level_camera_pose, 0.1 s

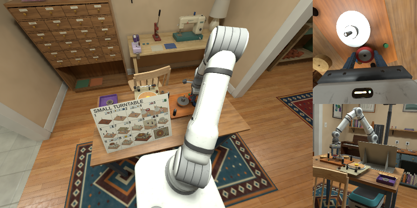R 276 663 592, 0 100 1, 11 -1 99, 54. Base. Head -11 51. Camera 1546, 0 78 62, 100 0 0
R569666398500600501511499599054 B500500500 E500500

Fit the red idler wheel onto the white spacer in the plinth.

R569667398500600501511499599045
